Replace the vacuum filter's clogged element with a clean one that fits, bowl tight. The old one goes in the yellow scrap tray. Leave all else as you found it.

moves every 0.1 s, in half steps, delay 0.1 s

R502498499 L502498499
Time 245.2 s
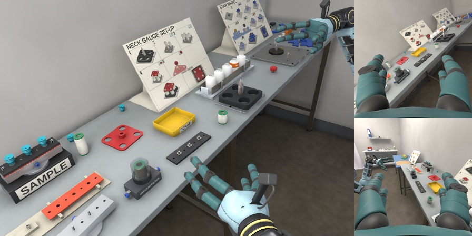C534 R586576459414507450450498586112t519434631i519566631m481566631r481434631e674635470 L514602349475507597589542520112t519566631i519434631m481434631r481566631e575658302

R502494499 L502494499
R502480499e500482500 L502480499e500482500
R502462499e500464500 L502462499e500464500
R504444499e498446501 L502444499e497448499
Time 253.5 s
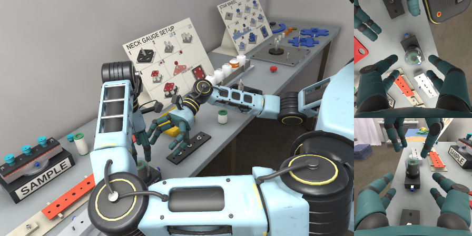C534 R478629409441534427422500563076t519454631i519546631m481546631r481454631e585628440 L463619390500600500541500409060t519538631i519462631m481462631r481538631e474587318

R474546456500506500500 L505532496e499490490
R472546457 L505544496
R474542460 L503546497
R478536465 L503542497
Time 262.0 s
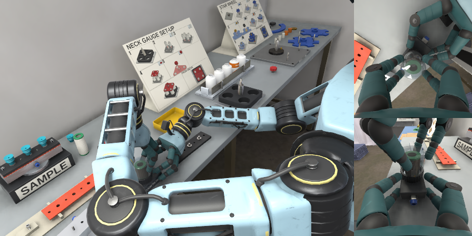C534 R469643396438534429425500566042t519471631i519529631m481533631r481467632e580630431 L463630389500600500600500495035t519526631i519475631m481474631r481528631e474588315

Lt500470486i500541476m500543474r500455474
L502498499t499473488i500539478m500542476r500457476
Lt499475489i500537479m500540477r500458477
L503498501500492500500t499476490i500536480m500539479r500460478
L503498501500454500500
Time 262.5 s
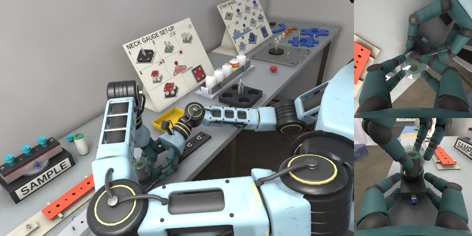C534 R469643396438534429425500566042t519471631i519529631m481533631r481467632e580630431 L463630389500600500600500494029t520523629i519478630m481476630r481525630e474588315

L502498499500410500500
L502496499501376502500
L504496499501360502500t499477490i500535481m500538479r500460479
L504498501501354502500
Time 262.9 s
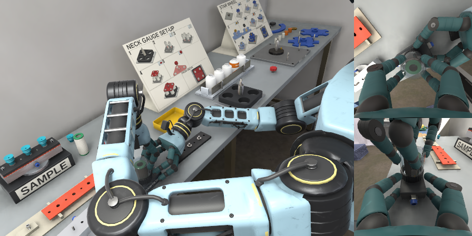C534 R469643396438534429425500566042t519471631i519529631m481533632r481467632e580630431 L463630389500600499591500541029t520523629i519478630m481476630r481525630e474588315

L503498501502352499500
L503496501502352499500r500461479e499498504
L503496501501352502500m500538480
L503496501501352502500
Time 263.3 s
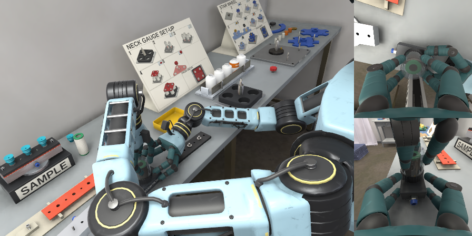C534 R469643397438534429425500566042t519471631i519529631m481533632r481468632e580630431 L463630389500600500533500594029t520523629i519478630m481476630r481525630e474589315

L503498501501352502500
L503498501501352502500
L503498501501350502500
L503498501501350502500
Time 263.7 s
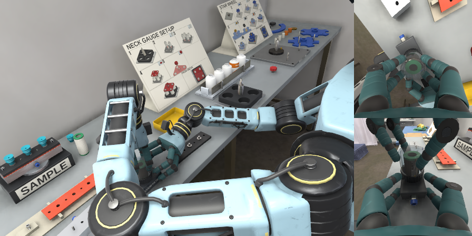C534 R469643397438534429425500566042t519471631i519529631m481533632r481468632e580630431 L463630389500600499453501588029t520523629i519478630m481476630r481525630e474589315

L503498501501350502500
L503498501501352502500
L503498501501352502500
L501498502501352502500
